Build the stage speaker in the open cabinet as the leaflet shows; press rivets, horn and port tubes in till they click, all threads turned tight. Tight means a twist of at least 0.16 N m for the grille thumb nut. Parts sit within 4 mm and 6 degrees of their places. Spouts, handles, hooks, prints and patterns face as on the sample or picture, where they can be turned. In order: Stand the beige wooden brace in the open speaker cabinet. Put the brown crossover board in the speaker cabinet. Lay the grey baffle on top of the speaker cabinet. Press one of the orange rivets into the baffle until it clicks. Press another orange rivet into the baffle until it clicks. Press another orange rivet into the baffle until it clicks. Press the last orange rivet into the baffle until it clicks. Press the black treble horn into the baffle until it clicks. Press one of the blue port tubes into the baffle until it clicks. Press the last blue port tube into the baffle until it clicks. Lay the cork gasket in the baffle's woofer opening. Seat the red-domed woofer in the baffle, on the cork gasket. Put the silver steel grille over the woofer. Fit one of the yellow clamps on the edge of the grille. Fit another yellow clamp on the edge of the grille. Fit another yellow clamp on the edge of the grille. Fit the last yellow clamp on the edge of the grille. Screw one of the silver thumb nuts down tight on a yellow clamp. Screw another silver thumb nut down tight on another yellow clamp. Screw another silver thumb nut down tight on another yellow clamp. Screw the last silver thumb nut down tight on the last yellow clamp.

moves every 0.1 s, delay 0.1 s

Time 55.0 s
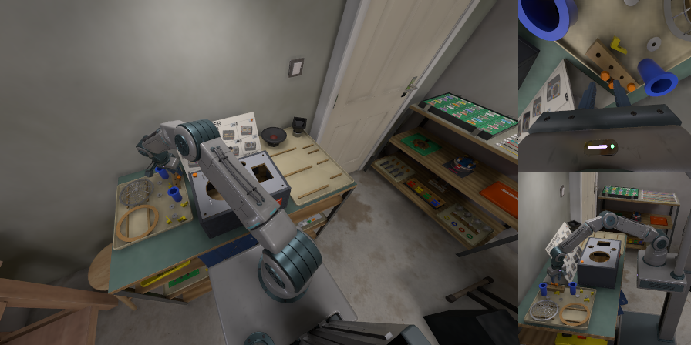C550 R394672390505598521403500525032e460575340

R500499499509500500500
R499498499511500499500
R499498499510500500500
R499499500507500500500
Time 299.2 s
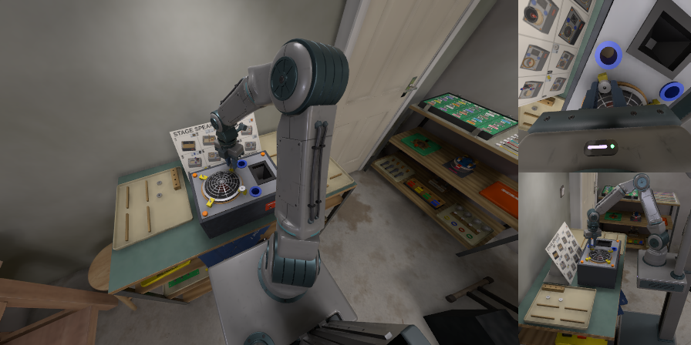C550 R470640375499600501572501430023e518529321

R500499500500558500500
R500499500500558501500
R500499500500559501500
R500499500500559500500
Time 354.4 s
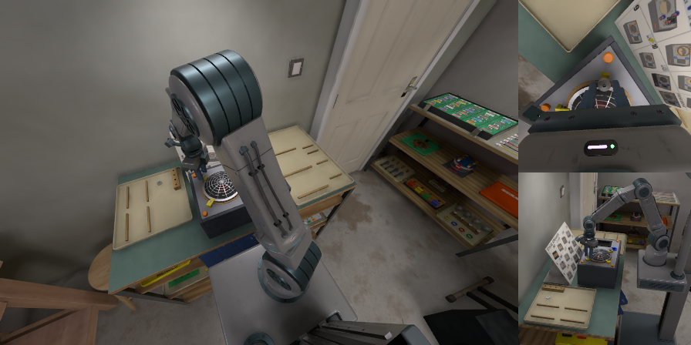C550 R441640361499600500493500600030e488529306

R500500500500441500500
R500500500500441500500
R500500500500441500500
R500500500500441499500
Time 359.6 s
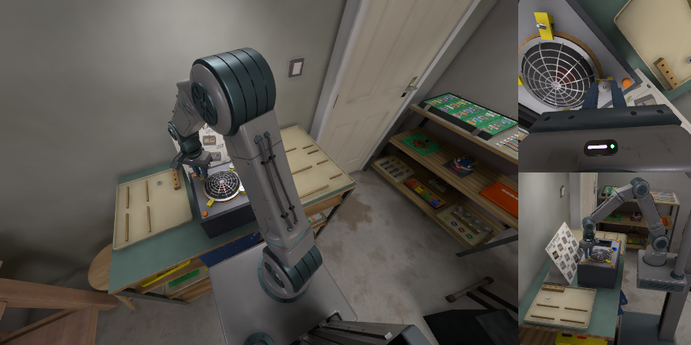C550 R441640361500600499410500543022e491530310

R501498500501559501500
R501498500501559501500
R501498500501559501500
R501498500501559501500
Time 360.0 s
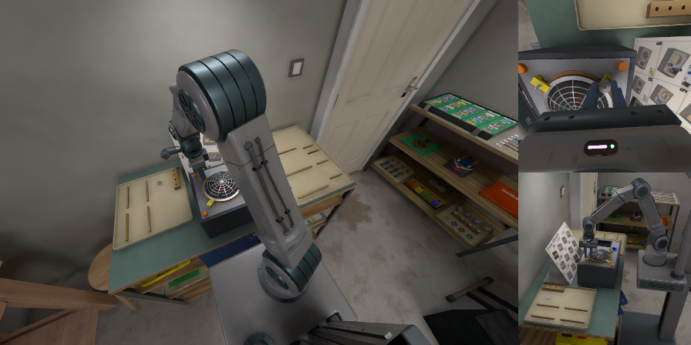C550 R441640361499600499471501596022e488530307

R501498500501558501500
R501498500501558501500e496499493
R501498500501555501500
R501498500501536501500
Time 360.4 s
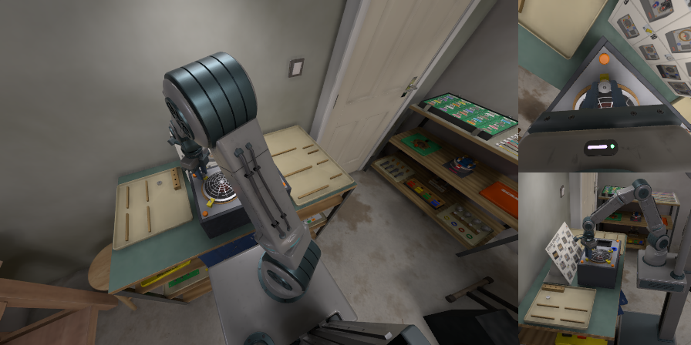C550 R441641361498600499549501587022e485530304

R501498500501515500500
hold
hold
R501498500501478500510
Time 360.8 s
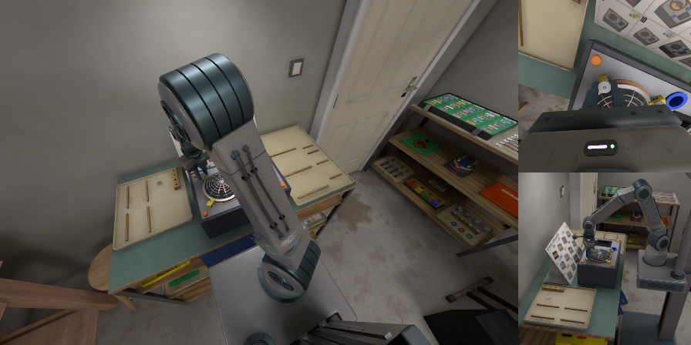C550 R441641361498600500561501579022e485530304

R501498500501456500507
R501498500501444500500
R500500500501443500500
R500500500500443500500
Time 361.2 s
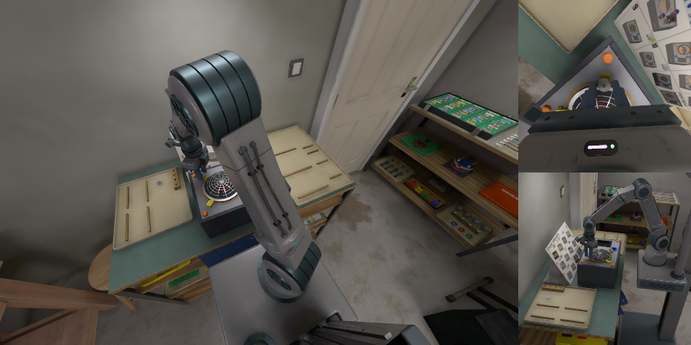C550 R441640361498600500496500600029e488530306

R500500500500444499500
R500500500500444499500
R500500499500444500500
R500500500500443500500
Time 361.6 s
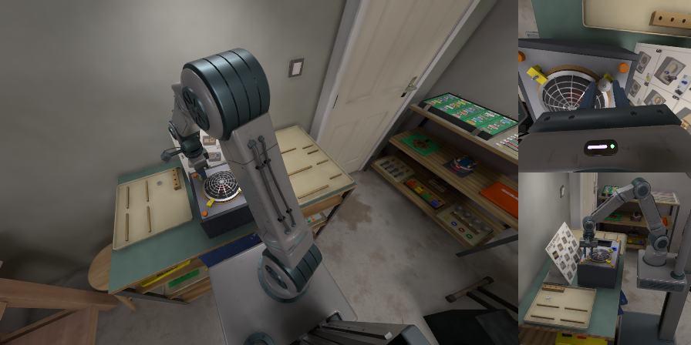C550 R441640361499600500426499567029e491530309

R501500500501443500500
R500500500500444499500
R500500500500444499500
R500500500500444499500
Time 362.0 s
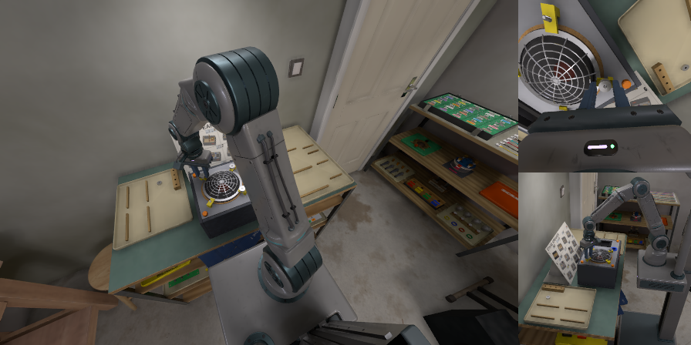C550 R441640361499600500400499494029e493530312

R500500500500444500500
R500500500500444500500
R500500500500443500500
R500501500500443500500
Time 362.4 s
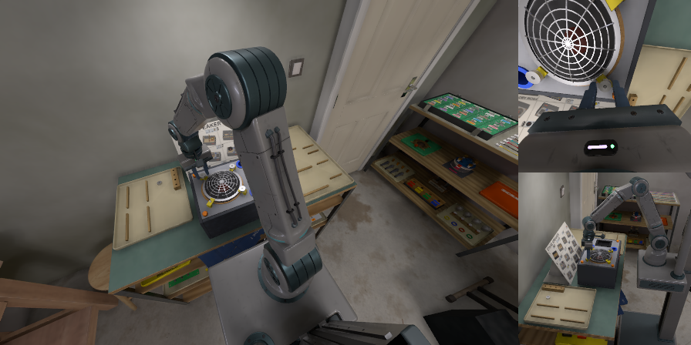C550 R441640361499600500434500425029e497530315

R500500500501444499500
R500500500501444499500
R500500500500444499500e512503511
R500500500500444500500
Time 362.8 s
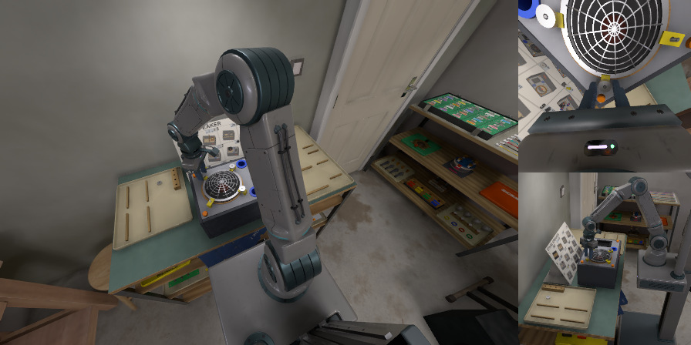C550 R441640361499600501508501400029e500531319

R500500501500444500500
R500500500500444500500
R500500499500444499500
R500500500500444500500
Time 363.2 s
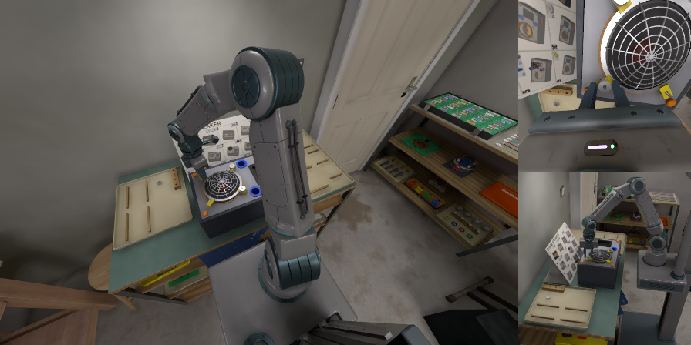C550 R441640361499600501576502435029e505532323

R500500500501443500500
R500501500501443500500
R500500500500444499500
R500500500500444499500
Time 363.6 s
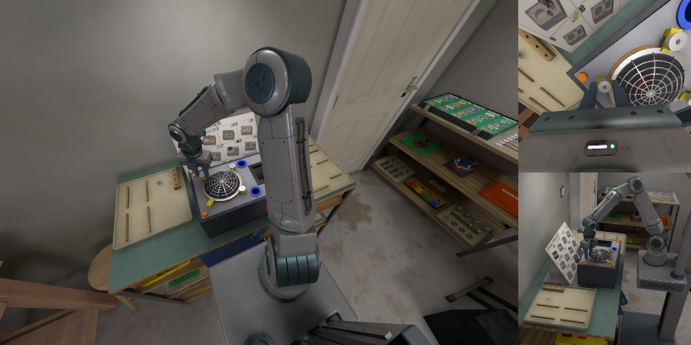C550 R441640361498600501600502509029e509534329

R500500500500447500500
R500500500500466500500
R500500500500486500500
hold
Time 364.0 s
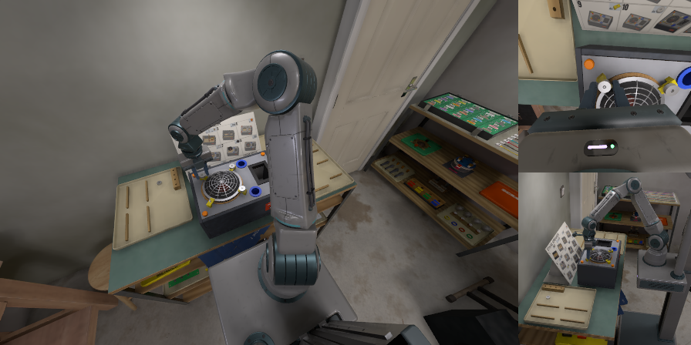C550 R441640361498600500583501556029e513537333

hold
R501500500500523500494
R500500500500546500500
R500500500500558500494
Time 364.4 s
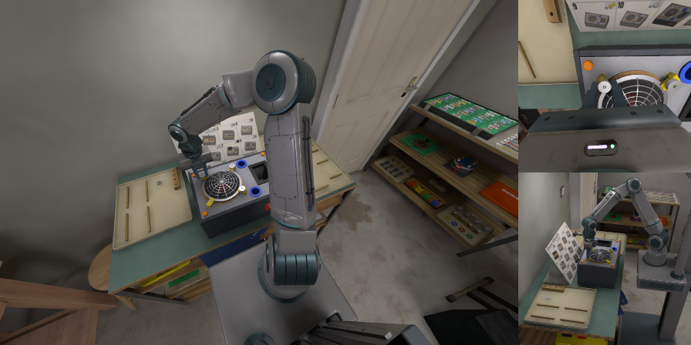C550 R441640361498600501595501530024e511535330

R500499500500559501500
R500499500500559501494
R500499500500558501500
R500499500500558501500
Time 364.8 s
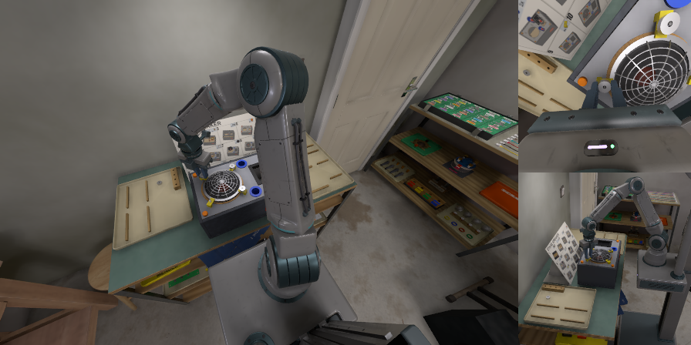C550 R441640361499600501587501450023e505532324

R500499500500558501500
R500499500500558501500
R500499500500558501500
R500499500501558501500
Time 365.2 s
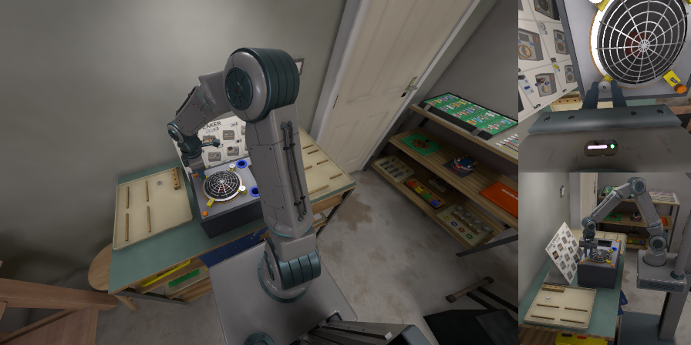C550 R441640361500600500523500403023e501531320

R500499500501558501500
R500499500501558501500
R500499500501558501500
R501499500501558501500
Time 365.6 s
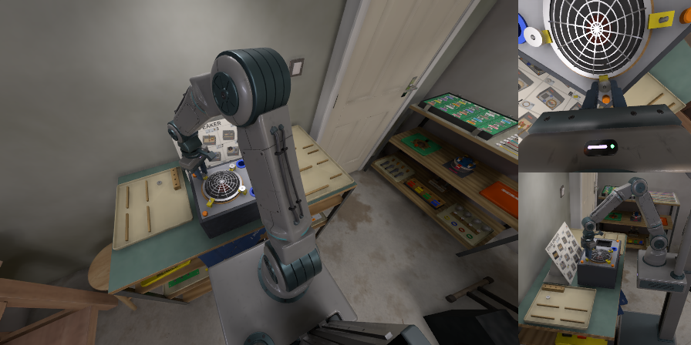C550 R441640361500600500444500417023e497530316

R501499500501558501500
R501499500501558501500
R501499500501557500500
R501498500500549500500
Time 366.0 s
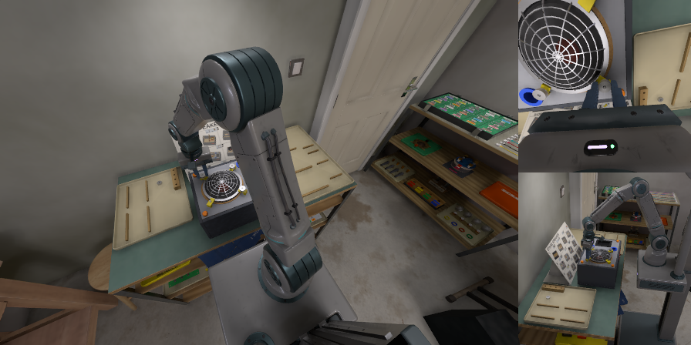C550 R441640361499600500402499482023e494530312

R501498500500540500500
R501498500500534500500
R501498500500533500500
R501498500500533500500
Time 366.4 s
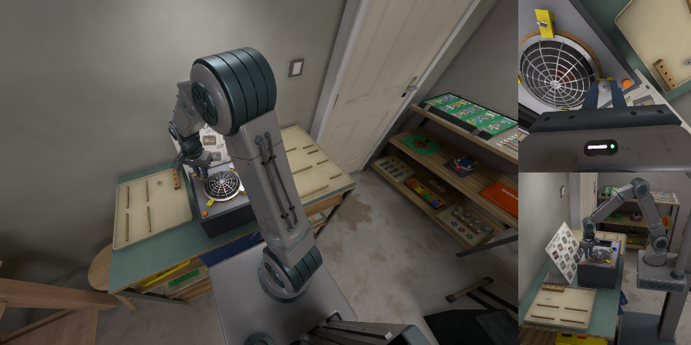C550 R441640361499600500405499532023e492530310

R500498500500534500500
R501498501500534500500
R501498500500534500500
R501498500500535500500
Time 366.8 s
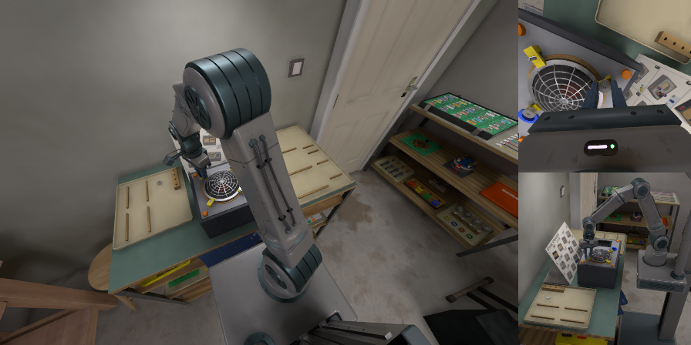C550 R441640361499600500427499569023e490530309

R501498500500535500500e499499497
R501498500500535500500
R501498500500535501500
R501498500500535500500
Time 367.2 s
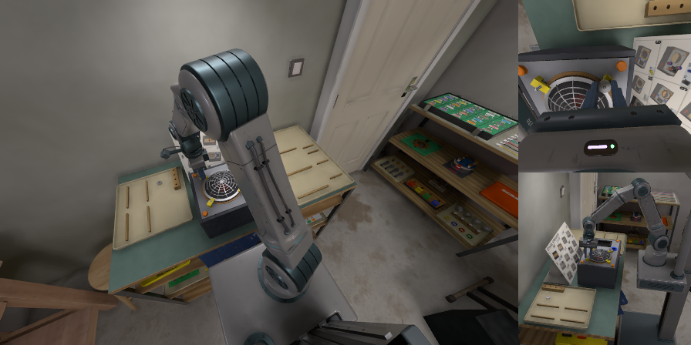C550 R441640361498600500464500593023e489530308

R501498499500533500500
R501498500500523500504
hold
hold
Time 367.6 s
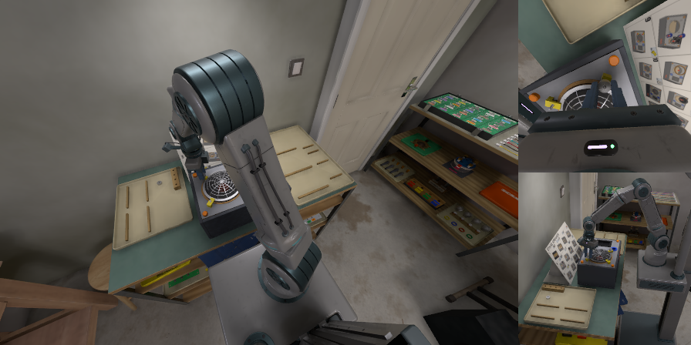C550 R441640361498600500493500600023e488530307

R501498500500502500504
hold
hold
R501498500500502500510
R501498500500501500507
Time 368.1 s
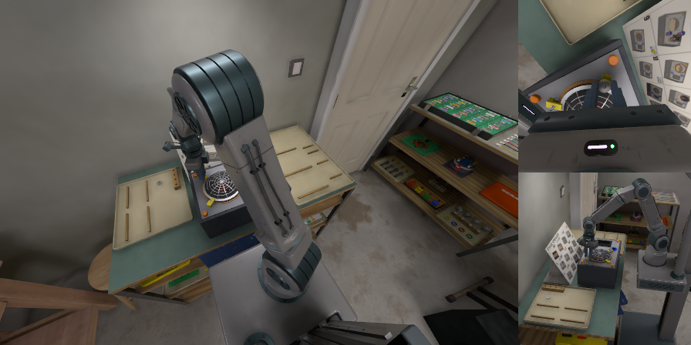C550 R441640361498600500494500600033e488530306

R500499499
hold
R499501499500488500500
R500501500500466500500
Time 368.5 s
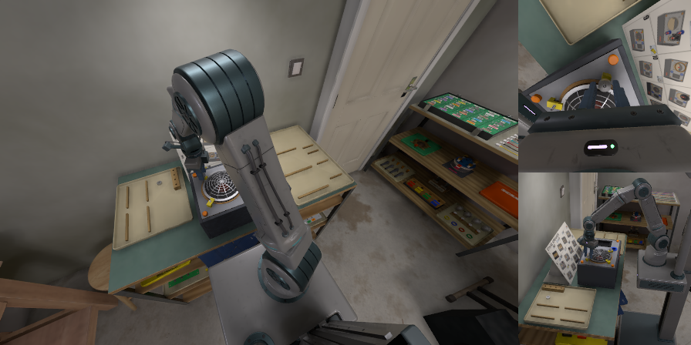C550 R441640361498600500489500599030e488530307

R501500500500449499500
R501500501500442499500
R500500500500441500500
R500500500500441500500
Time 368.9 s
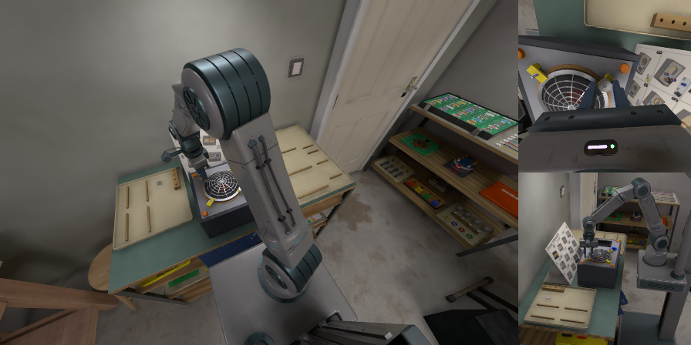C550 R441640361499600500424499564030e491530310

R500500500501441500500
R500500500501441499500
R500500500500441499500
R500500500500441499500
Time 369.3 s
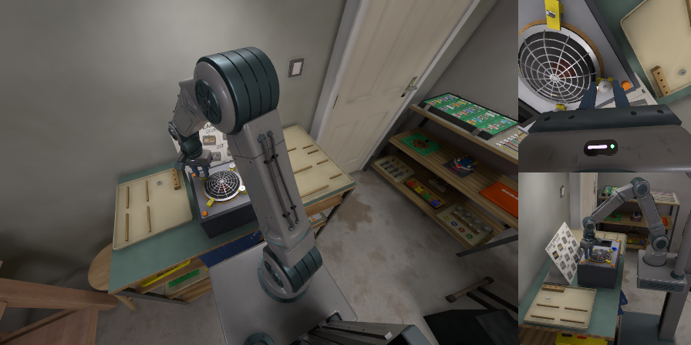C550 R441640361499600500401499487030e494530313

R500500500500441500500
R500500500500441500500
R500500500500441499500
R500500500500441499500
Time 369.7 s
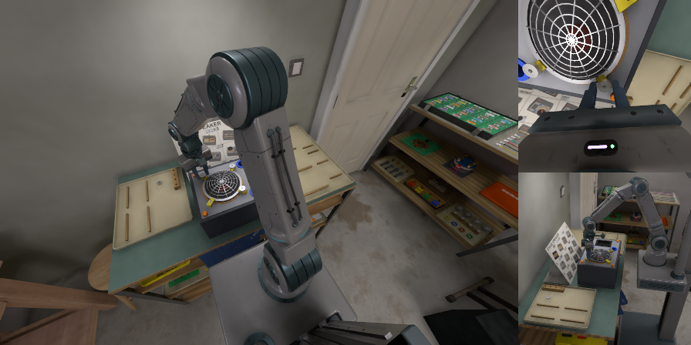C550 R441640361499600501443500418030e497530316

R500498500500453500500
R501495500500475500500
R501489500
R500481500
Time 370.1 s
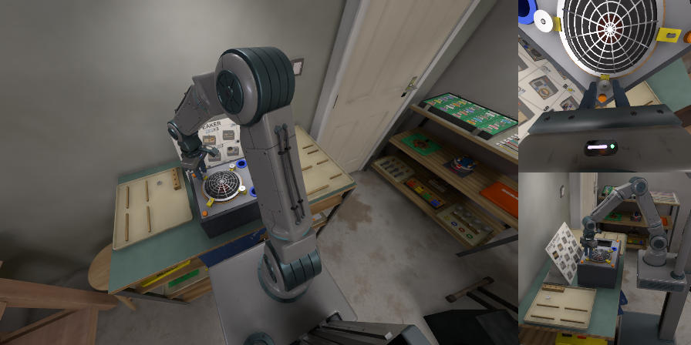C550 R441638361499600501483501401030e499530316

R498475501
R496472502
R488480504500501501506
R478494507500501502500
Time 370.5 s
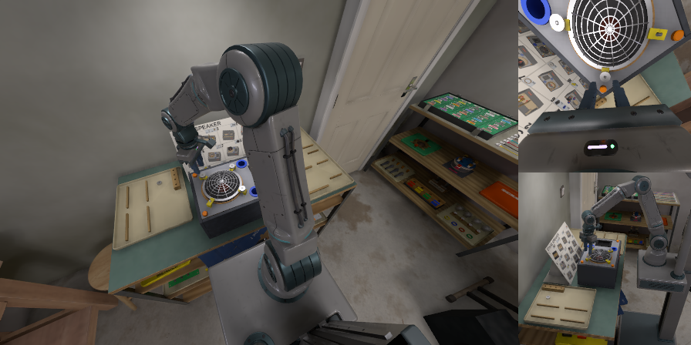C550 R439628362499600501482501402036e501528314

R468510510501501502500
R460524513501501502500
R455531514501501503500
R454534515501501504500
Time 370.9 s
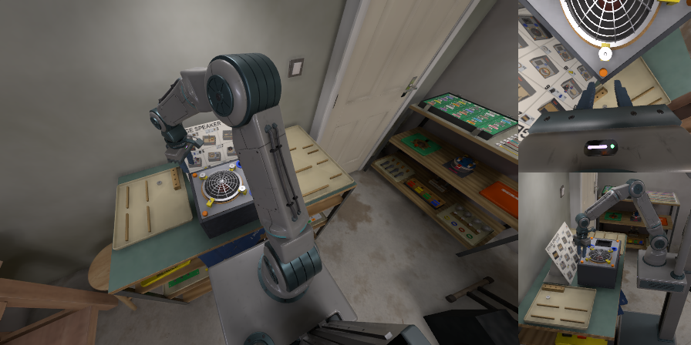C550 R424635366496600502481501402036e491536323

R454534515501501504500
R454535515501501504500
R453535515501501505500
R454535516501501505500
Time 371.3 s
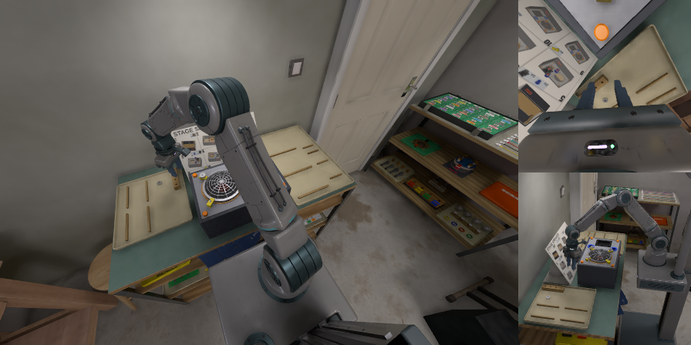C550 R405649372490600502479500402036e478549332

R454534515502501505500
R453534515502501505500
R453534514502501505500
R454535515502502505500
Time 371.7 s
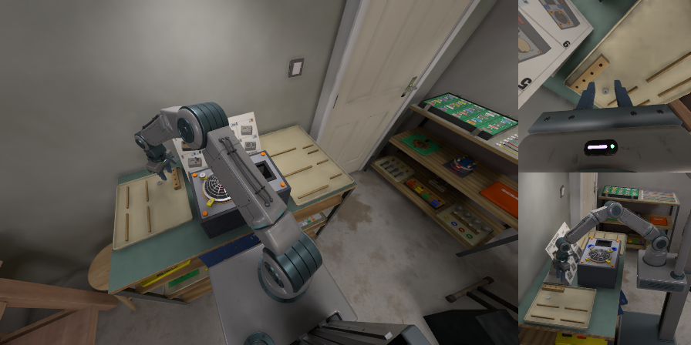C550 R386663378484599504478500403036e464566338

R457533515502502505500
R461529513501501505500
R469522510501501504500
R479515507501501503500
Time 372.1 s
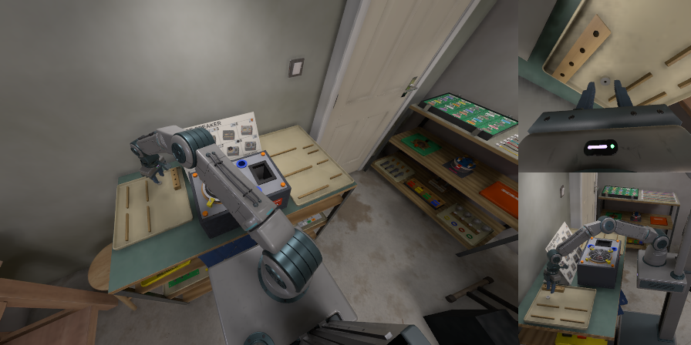C550 R370675382479598505475500403036e454586340

R489508504501500502500
R496503502
hold
hold
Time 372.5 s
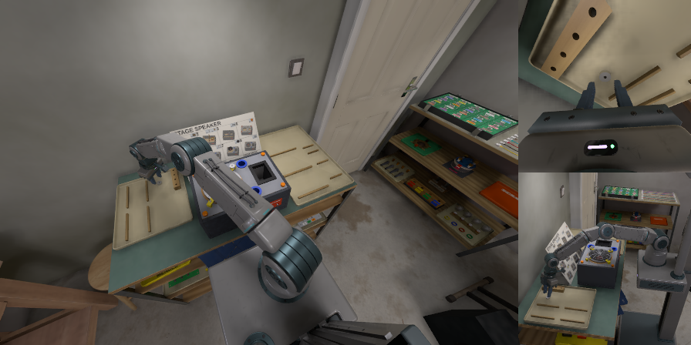C550 R367678383477597506475500403036e452590340

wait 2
R500504499500500501500
R500509498
R500513499
R500513500
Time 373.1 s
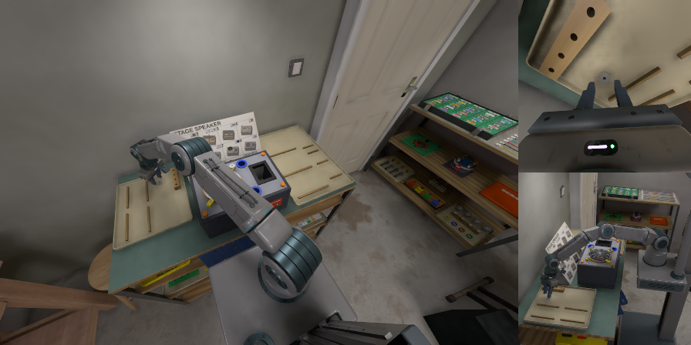C550 R367680383476597506475500403036e452591340

R500510500
R501506500
hold
R500501500
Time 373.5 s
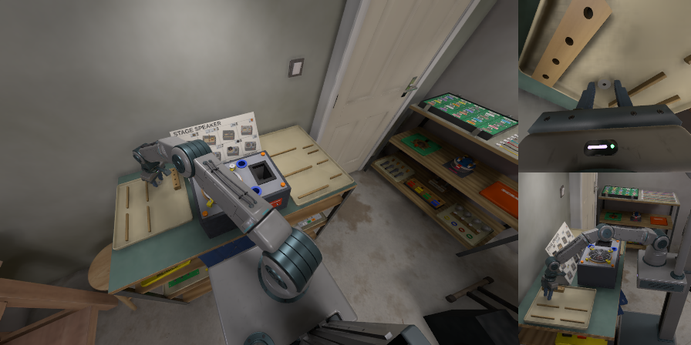C550 R367684383476597506475500403036e452593340

hold
R500500499500500500494
hold
R500499500500500500494
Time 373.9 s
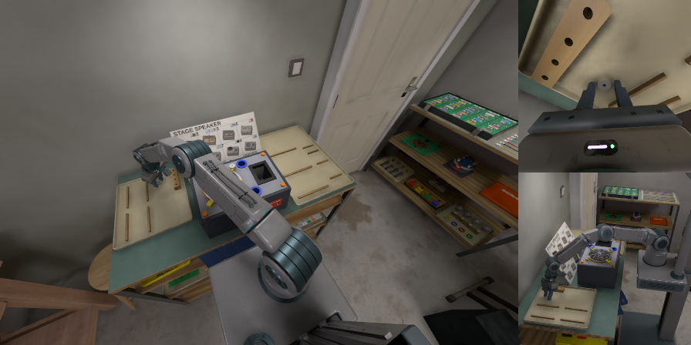C550 R367684383476597506475500403030e452592340

hold
R500500500500500500494
hold
hold
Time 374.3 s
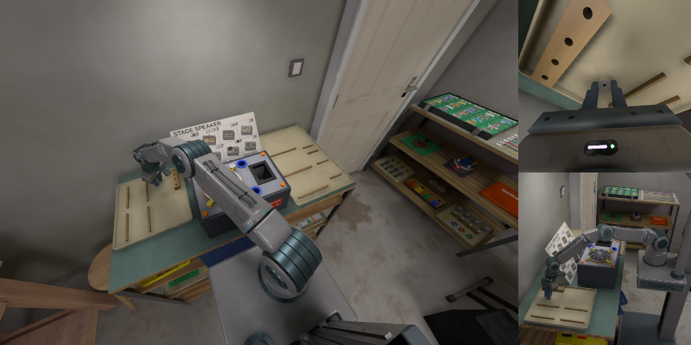C550 R367684383476597506475500403023e452593340

hold
R500500500500500500494
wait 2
R500497500
R501493500
R505488497500497500500
R510484494500494500500
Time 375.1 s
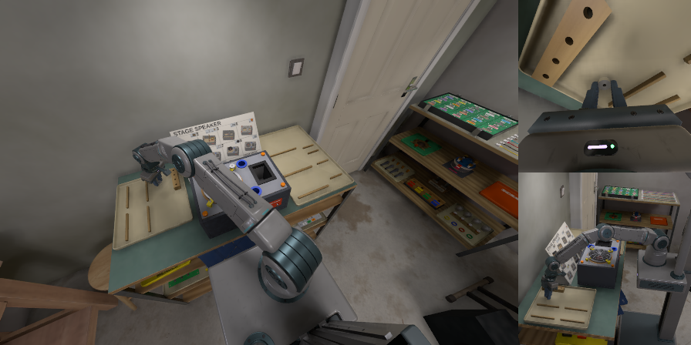C550 R367682383476597506476500403023e453590340

R516479490500490500500
R522477486500486500500e525465508
R528476481499483500500e530462508
R532476480499481500500e533463507
